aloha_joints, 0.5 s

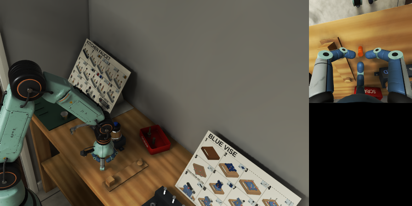R joints 19 8 126 5 39 -70, 332 -118 47, -1 0 -100, 67 75 0, 26, tips 0 -21 132, 18 11 133, -18 11 133. Torso joints 254. Base. Camera -189 -810 1125, 59 50 -63, 71 -70 11
[0.331, 0.133, 2.195, 0.079, 0.675, -1.230, 0.19, 0.000, -0.021, 0.132, 0.018, 0.011, 0.133, -0.018, 0.011, 0.133, 0.254, 0.000, 0.000, 0.000]

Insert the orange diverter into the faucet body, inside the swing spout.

[0.327, 0.171, 2.210, 0.083, 0.620, -1.232, 0.19, 0.000, -0.021, 0.132, 0.018, 0.011, 0.133, -0.019, 0.011, 0.133, 0.254, 0.000, 0.000, 0.000]
